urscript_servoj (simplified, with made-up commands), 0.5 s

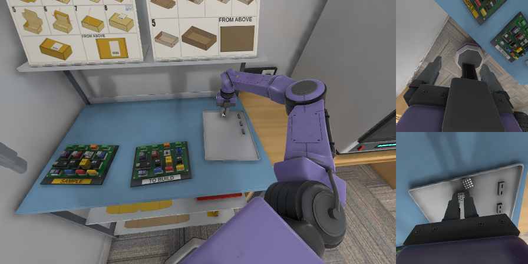R joints 116 60 42 67 87 86 10, 546 -525 24, 0 0 -100, -60 -80 0, 15. L joints 152 43 54 100 -8 -117 84, 441 210 309, 0 0 -100, 0 -100 0, 94. Torso joints 657. Base. Head -35 48. Camera 115 -46 572, 55 -39 -74, -58 -82 0
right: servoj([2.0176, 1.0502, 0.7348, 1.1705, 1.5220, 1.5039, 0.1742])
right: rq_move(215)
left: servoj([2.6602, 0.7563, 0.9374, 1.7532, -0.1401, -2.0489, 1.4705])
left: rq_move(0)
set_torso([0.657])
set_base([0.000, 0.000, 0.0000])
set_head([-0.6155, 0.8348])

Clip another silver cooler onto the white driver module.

right: servoj([2.2513, 1.1861, 0.6949, 1.4891, 1.2980, 1.4759, 0.3838])
right: rq_move(255)
left: servoj([2.6606, 0.7575, 0.9371, 1.7538, -0.1405, -2.0490, 1.4703])
set_base([0.000, 0.000, -0.0001])
